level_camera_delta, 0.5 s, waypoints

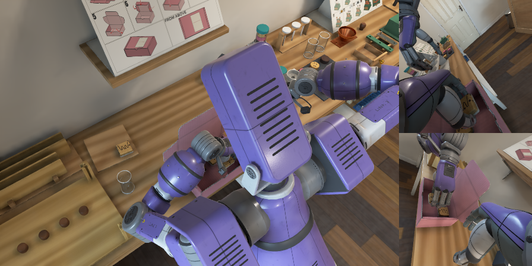R 234 943 750, -3 99 11, -100 -3 4, 58, tips 15 10 125, 21 83 126, 4 84 125, -12 84 122. L 117 1024 624, -6 99 9, -79 1 -61, 42, tips 16 -18 124, 21 -75 125, 4 -75 125, -13 -75 121. Base. Camera 1121, 2 81 59, 100 -2 0

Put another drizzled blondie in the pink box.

R500500500500500500501t500501500i500500500m500500500r500500500 L496530503500500499485t500494499i500503500m500502499r500501500 B500500500
